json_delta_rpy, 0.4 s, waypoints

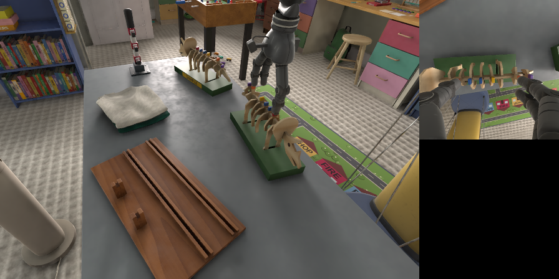R 622 -208 161, 0 -6 -100, -3 -100 6, 117, tips 0 -71 177, 15 69 178, -15 68 178. Camera 913 324 500, -17 -72 -67, -98 21 2

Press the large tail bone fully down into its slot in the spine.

{"arm": {"position": {"x": -1.4, "y": -0.9, "z": -9.3}, "rotation": {"roll": 1.4, "pitch": 0.6, "yaw": 0.2}, "grip": 0.78, "thumb": {"thumb_x": 0.0, "thumb_y": -3.1, "thumb_z": -1.0}, "index": {"index_x": 0.0, "index_y": -1.5, "index_z": 0.4}, "middle": {"middle_x": 0.0, "middle_y": 0.4, "middle_z": -0.1}}}
